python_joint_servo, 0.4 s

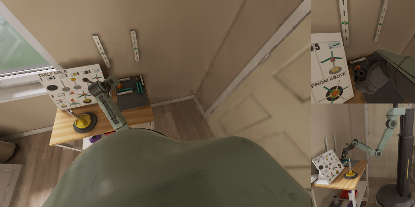R joints -7 20 106 -25 -86 69, 724 7 158, 42 22 -88, 49 -87 2, 33, tips 19 21 149, 19 90 150, 8 54 75, -14 52 67. Torso joints 572. Base. Camera 89 -33 797, 45 -25 -86, -49 -87 0
arm.servo_j([-0.116, 0.352, 1.849, -0.436, -1.499, 1.207])
arm.gripper.move(0.033)
arm.move_thumb(0.019, 0.021, 0.149)
arm.move_index(0.019, 0.090, 0.150)
arm.move_middle(0.008, 0.054, 0.075)
arm.move_ring(-0.014, 0.052, 0.067)
torso.move(0.572)
base.move(0.000, 0.000, 0.000)

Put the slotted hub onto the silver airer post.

arm.servo_j([-0.340, 0.357, 2.012, -0.543, -1.715, 1.243])
arm.gripper.move(0.017)
arm.move_thumb(0.022, 0.053, 0.141)
arm.move_index(0.024, 0.058, 0.142)
arm.move_middle(0.008, 0.054, 0.076)
